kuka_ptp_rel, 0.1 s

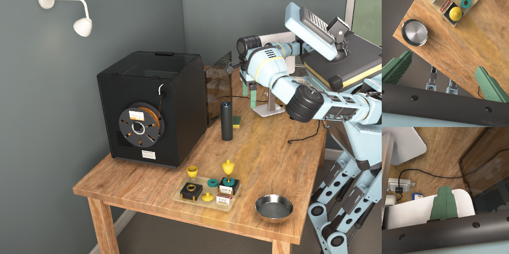R joints 119 105 -101 127 51 -98 105, 301 -619 234, 5 -60 -80, 100 8 1, 0. L joints 128 21 -72 86 -76 114 -110, 480 95 448, 0 0 -100, 0 -100 0, 110. Torso joints 441. Base. Camera 830 1488 1082, -7 -88 -46, -99 12 -7

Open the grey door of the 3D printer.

R: PTP_REL {A1 -0.20, A2 0.26, A3 0.24, A4 -1.04, A5 -0.08, A6 0.82, A7 -1.03}
